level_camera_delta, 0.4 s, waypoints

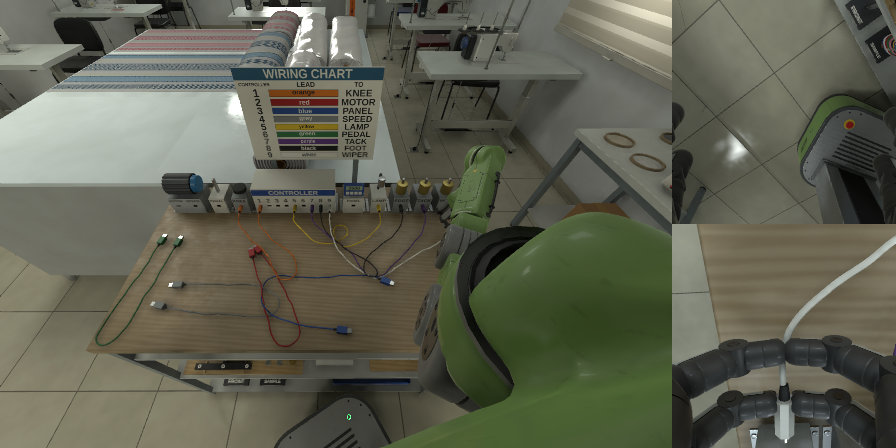R 388 666 562, -1 100 -2, -100 -1 2, 0, tips 18 -5 130, 18 7 130, -18 11 129, -18 -11 129. L -566 688 -96, 0 100 0, 61 0 79, 126, tips 18 74 147, 18 -74 147, -18 -74 147, -18 74 147. Base. Head -30 50. Camera 715, 0 76 65, 100 0 0

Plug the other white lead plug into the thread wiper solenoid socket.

R504517528502497499500t500516488i500476481m500478485r500523484 L500500500500500500500 B500500500
